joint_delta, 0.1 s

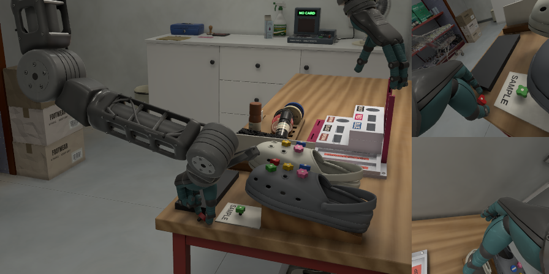R joints -58 145 26 113 -84 73 2, 432 -333 284, 14 4 -99, -49 -87 -10, 96, tips 15 -12 123, 21 106 124, 4 106 125, -13 107 122. L joints -6 -4 -82 74 -37 -106 146, 135 -66 15, 16 -4 -99, -50 -87 -4, 16, tips 15 -25 124, 15 -69 126, 6 -43 74, -10 -40 66. Torso joints 551. Base. Camera -620 -507 476, 82 47 -32, 50 -87 0

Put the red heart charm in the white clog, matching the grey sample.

L500500500500500501500498t499497501i500504500m500500500r500500499 B500500500
